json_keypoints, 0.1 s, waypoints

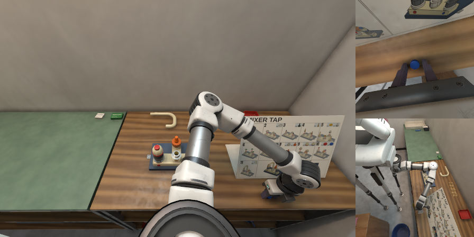R 498 -331 814, 1 0 -100, 20 -98 0, 38. Base. Head 11 45. Camera 250 16 1446, 70 14 -70, 20 -98 0
{"arm": {"points": [496.7, -331.9, 934.2, 491.9, -302.9, 814.3, 503.5, -360.0, 814.1]}, "base": [0.0, 0.0, 0.000], "head": [0.197, 0.779]}

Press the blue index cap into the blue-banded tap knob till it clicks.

{"arm": {"points": [497.8, -331.4, 934.9, 495.8, -321.5, 814.9, 499.9, -341.3, 814.9]}, "base": [0.2, 0.2, 0.000], "head": [0.200, 0.778]}
